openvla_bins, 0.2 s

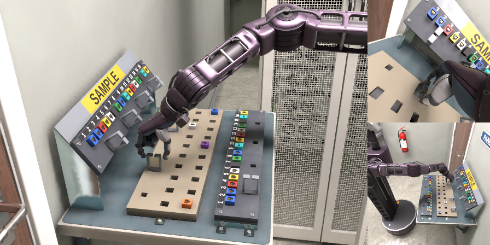R -71 76 994, 5 88 47, -98 -5 20, 26, tips 13 12 104, 12 66 106, 6 36 63, -8 33 55, -18 33 50. Base. Camera 597, -5 -88 -47

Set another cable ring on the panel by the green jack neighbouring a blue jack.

128 129 128 128 128 128 83 128 128 128 128 128 128 128 128 128 128 128 128 128 128 128 128 128 128
